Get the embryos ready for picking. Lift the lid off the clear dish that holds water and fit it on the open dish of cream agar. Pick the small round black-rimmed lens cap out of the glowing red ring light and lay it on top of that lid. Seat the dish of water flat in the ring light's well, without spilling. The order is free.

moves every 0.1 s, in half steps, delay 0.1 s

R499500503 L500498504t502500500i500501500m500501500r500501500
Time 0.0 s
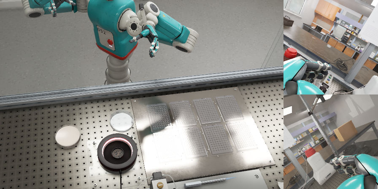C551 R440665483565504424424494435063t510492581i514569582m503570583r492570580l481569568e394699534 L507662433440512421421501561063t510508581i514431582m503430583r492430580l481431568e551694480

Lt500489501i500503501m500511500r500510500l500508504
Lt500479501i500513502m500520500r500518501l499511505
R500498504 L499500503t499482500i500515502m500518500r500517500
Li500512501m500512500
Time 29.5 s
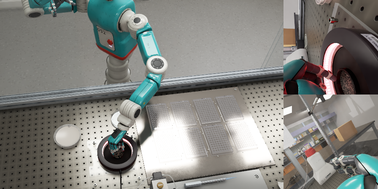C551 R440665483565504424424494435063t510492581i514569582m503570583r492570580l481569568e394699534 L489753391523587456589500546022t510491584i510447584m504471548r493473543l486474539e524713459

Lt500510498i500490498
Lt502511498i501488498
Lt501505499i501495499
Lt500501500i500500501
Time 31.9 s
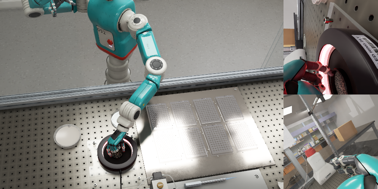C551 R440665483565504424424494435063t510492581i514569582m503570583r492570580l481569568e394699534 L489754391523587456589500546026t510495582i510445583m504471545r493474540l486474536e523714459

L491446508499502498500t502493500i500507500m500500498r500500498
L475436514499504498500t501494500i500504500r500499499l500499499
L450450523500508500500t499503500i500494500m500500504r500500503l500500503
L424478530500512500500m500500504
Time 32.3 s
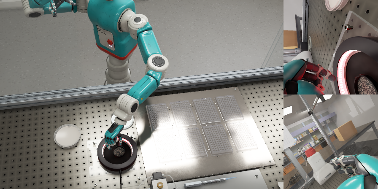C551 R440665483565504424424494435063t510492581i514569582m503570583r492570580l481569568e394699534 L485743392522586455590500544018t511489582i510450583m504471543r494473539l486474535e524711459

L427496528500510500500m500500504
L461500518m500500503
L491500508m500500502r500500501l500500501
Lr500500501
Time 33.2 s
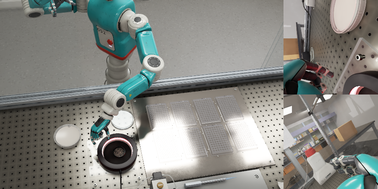C551 R440665483565504424424494435063t510492581i514569582m503570583r492570580l481569568e394699533 L474743396520587454592500539029t510496582i510442583m504471549r494474543l486474539e520711458

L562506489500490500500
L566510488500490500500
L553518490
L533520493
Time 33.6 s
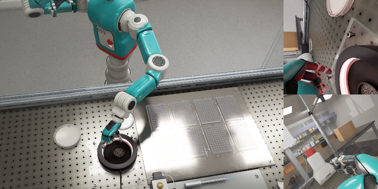C551 R440665483565504424424494435063t510492581i514569582m503570583r492570580l481569568e394699534 L486744393522587456589500545038t510502582i510436583m504471549r494474543l486474539e525711460

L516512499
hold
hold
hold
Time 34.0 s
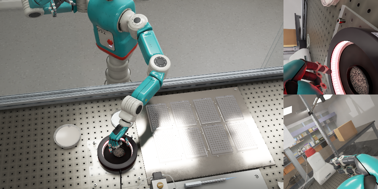C551 R440665483565504424424494435063t510492581i514569582m503570583r492570580l481569568e394699534 L491747392523587456589500545038t510502582i510436583m504471549r494474543l486474539e526712460

hold
hold
L498500504
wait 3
L499516506t500497501i500504501
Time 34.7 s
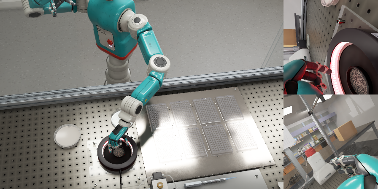C551 R440665483565504424424494435063t510492581i514569582m503570583r492570580l481569568e394699534 L490747392523587456589500545038t510502582i510436583m504471549r494474543l486474539e526712460

L499534506t501485501i501516501m500500499r500500499l500500499
L499538506t500492501i500508501r500499500l501500500
L500528504t501479498i502520498m500500498r500499499l500500499
L499514506t500507499i500491499m500500501r500500501l500500501
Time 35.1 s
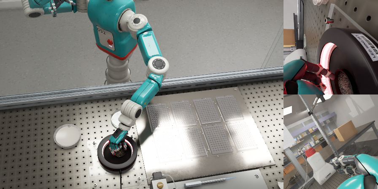C551 R440665483565504424424494435063t510492581i514569582m503570583r492570580l481569568e394699534 L490753392523587456589500546024t509493583i510447584m504471548r494473543l486474539e525714460

L500512504t502510499i501488499m500500501
Lt503514498i501486498
Lt506510499i501494499
Lt502502500i501499500
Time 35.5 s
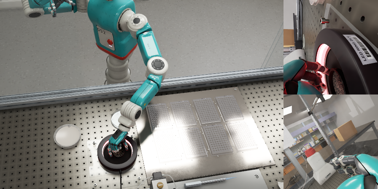C551 R439665483565504424424494435063t510492581i514569582m503570583r492570580l481569568e394699533 L490755392523587456589500545037t509501582i510436582m504471549r494474544l486474539e525715460

Lt502499500i501503500
Lt501494501i500507501
Li500508501
Lt500493501
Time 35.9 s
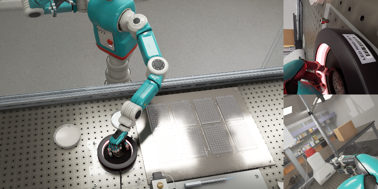C551 R440665483565504424424494435063t510492581i514569582m503570583r492570580l481569568e394699533 L490755392523587456589500545035t509501582i509440583m504471549r494474544l486474539e525715460

Lt501495500
hold
Lt502497500
Lt502488500i502513499
Lt503468493i504532491m500500498r500500498l500500498
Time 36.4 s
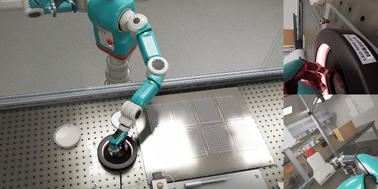C551 R440665483565504424424494435063t510492581i514569582m503570583r492570580l481569568e394699533 L490755392523587456589500545030t509497582i509442583m504471549r494474544l486474539e525715460

Lt506455480i507543478l501500498
Lt504464488i505534487m500500498
Lt503474494i503525494m500500498r500500498l501500498
Lt503489499i502516499m500500498
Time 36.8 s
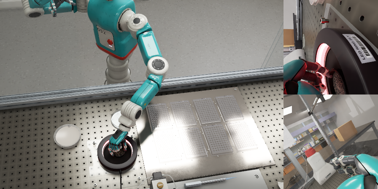C551 R440665483565504424424494435063t510492581i514569582m503570583r492570580l481569568e394699533 L490755392523587456589500545025t508492582i509444582m504471547r494474542l486474538e525715460

L499496503t503499500i502506501m500500498r500500498
L499490503t503500500i502504500m500500498r500500498l500500498
L500480504t501499500i501503500r500499499l500499499
L500470504t499499500i500501500m500499500l500499500
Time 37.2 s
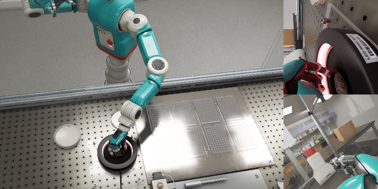C551 R440665483565504424424494435063t510492581i514569582m503570583r492570580l481569568e394699533 L490754392523587456589500545028t510496582i510444583m504471544r494474539l486474535e525715460

L499466506m500500502r500499501l500500502
L499466506t500499500r500500502
L500476504t500495500i500504500
Lt500491500i500508500r499500500
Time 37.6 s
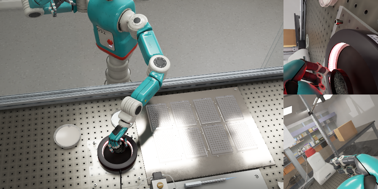C551 R440665483565504424424494435063t510492581i514569582m503570583r492570580l481569568e394699534 L490748392523587456589500545029t510496582i510444583m504471546r494473541l486474537e526713460

L500496504t500490500i500508500m500500498r499500498l500500499
Lt500492500
Lt500494500i500506500
L490488507i501507500l500499500
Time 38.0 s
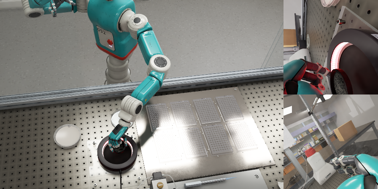C551 R440665483565504424424494435063t510492581i514569582m503570583r492570580l481569568e394699534 L490747392523587456589500545027t509495582i510444583m504471544r493473539l486474536e526712460

L475474514t500493500i501508500l500499500
L451474520498504501500t500491499i501511499r500499500l500499499
L426486529498510501500t501489499i501512499m500499499r500499499
L407498534500514500500t501487499i501512499l500500499
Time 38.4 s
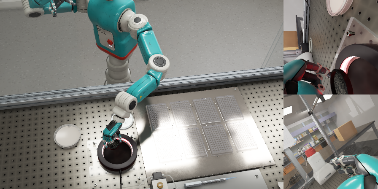C551 R440665483565504424424494435063t510492581i514569582m503570583r492570580l481569568e394699534 L481743395521587455591500542027t509495582i510445583m504471544r493472539l485473535e523712459

L400504536500514500500t501490499i501509499m500500498e445502485
L397506536500516500500t500493500i500507500m500500499e436500486
L400506536500516500500t500495500i500505500m500500501
L402506537500516500500t500496500i500504500m500500502r500500501l501500501
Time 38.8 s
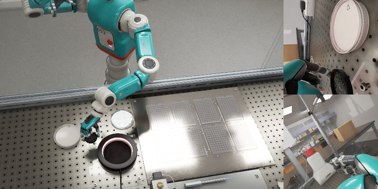C551 R440665483565504424424494435063t510492581i514569582m503570583r492570580l481569568e394699533 L459745402516587453595500532028t509495582i510444583m504471542r493472538l485473535e512712457

L407506534498514501500t500497500i500504500m500500503r500501502
L423504528498512501500t500494500i500506500l501501502
L443502523500508500500t501492500i501507500m500500501l500500501
L467500515500506500500t501491500i501508499m500500499
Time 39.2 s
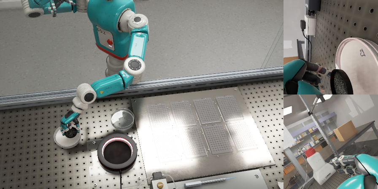C551 R439665483565504424424494435063t510492581i514569582m503570583r492570580l481569568e394699533 L444746407512586451597500524028t509496582i510444583m504471545r493473540l486474536e503713457

Lt501491500i501509499r500499499l500500499
L499498506m500500498l500500499
Lt500493500i500507500m500500499
Lt500495500i500505500
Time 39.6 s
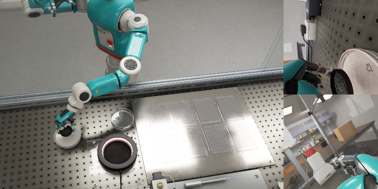C551 R440665483565504424424494435063t510492581i514569582m503570583r492570580l481569568e394699534 L440746408511586451597500523028t510495582i510445583m504471544r493472539l486473536e499713457

Lt500496500i500504500m500500501
Li500504500m500500502r500501501l501500501
L507500503t500494500i500506500
Lt500492500i500507500
Lt501490499i501509499m500500499r500500499l500500499
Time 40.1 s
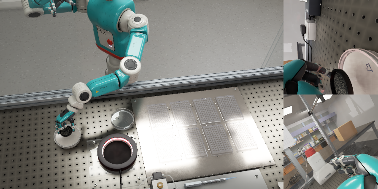C551 R439665483565504424424494435063t510492581i514569582m503570583r492570580l481569568e394699534 L441746408511586451597500523028t510496582i510444583m504471545r493473540l486473536e499713457

Lt500489499i501510499m500500498
Lt500489499i501511499r500500498
L503500505t500493500i501507500r500499499
L504510507t500495500i500505500
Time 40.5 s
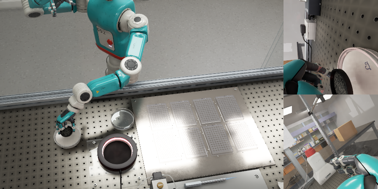C551 R439665483565504424424494435063t510492581i514569582m503570583r492570580l481569568e394699534 L441746408511586451597500523027t509495582i510445583m504471544r493473539l486473535e499713457

L504520507t500496500i500504500m500500501r500500501l500500501
L502522506t500497500i500504500m500500502r500501502
L502518506t500498500i500503500l500500502
Lm500500502r500500502
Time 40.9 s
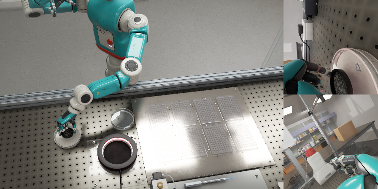C551 R439665483565504424424494435063t510492581i514569582m503570583r492570580l481569568e394699534 L441750408511586451597500523028t509496582i510444583m504471545r493473540l486473536e499715458

Lt500495500i500504500
Lt501493500i501506500
L502498503t501492500i501507500m500500499r500500499l501500499
hold
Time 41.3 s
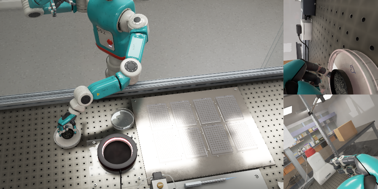C551 R439665483565504424424494435063t510492581i514569582m503570583r492570580l481569568e394699534 L441751408511586451597500523028t509496582i510444583m504471546r493473541l486473537e499716458

Lt500496500i500504500l500500499
Lt500499500i500501500m500500501r500500501l500500501
Lt500502500i500499500
Lt500504500i500497500l500500501
Lt500505500i500494500
